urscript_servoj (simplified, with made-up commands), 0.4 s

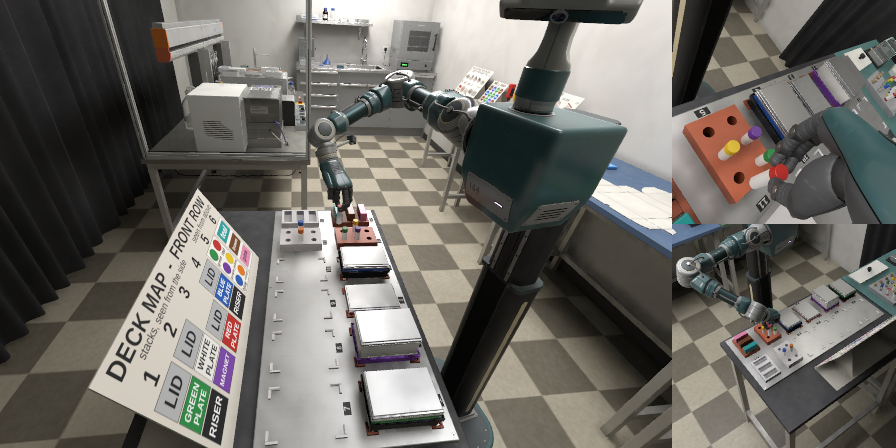R joints 34 94 -53 114 124 -71 -96, 312 -320 126, 0 -1 -100, -25 97 -1, 10, tips 15 35 123, 23 59 125, 7 61 125, -10 41 57, -22 41 51. Torso joints 783. Base. Camera 595 481 613, -27 -79 -55, -96 29 5
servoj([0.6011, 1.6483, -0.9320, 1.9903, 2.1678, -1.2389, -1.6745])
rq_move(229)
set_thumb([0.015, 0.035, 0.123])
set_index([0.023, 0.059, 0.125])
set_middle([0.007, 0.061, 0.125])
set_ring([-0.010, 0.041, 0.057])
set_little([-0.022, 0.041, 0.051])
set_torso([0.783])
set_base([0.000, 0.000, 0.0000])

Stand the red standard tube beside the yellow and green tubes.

servoj([0.5578, 1.6634, -0.9847, 2.0127, 2.1602, -1.1578, -1.7199])
rq_move(255)
set_thumb([0.016, 0.042, 0.121])
set_index([0.023, 0.056, 0.123])
set_middle([0.006, 0.057, 0.124])
set_ring([-0.010, 0.043, 0.056])
set_little([-0.021, 0.041, 0.052])
set_base([0.000, 0.000, 0.0003])
